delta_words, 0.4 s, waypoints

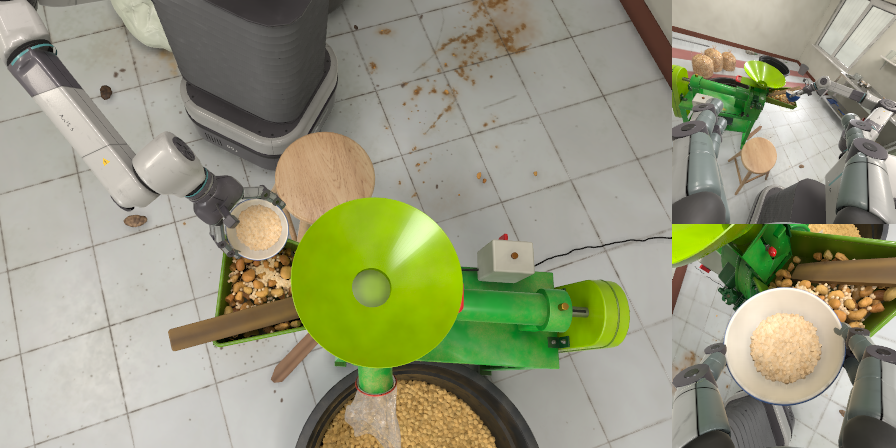R -118 941 280, 50 84 -19, -69 26 -67, 108, tips 0 -63 146, 12 62 147, -12 63 147. L 241 581 837, -31 30 -90, -91 -38 18, 126, tips 0 75 145, 12 -74 147, -12 -74 147. Camera 1817, 4 96 29, 100 -4 0

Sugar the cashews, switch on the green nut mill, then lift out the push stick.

R right 10 down 5 near 7 tipaway 19 cw 11 close 15t500525502i500478502m500476502 L right 0
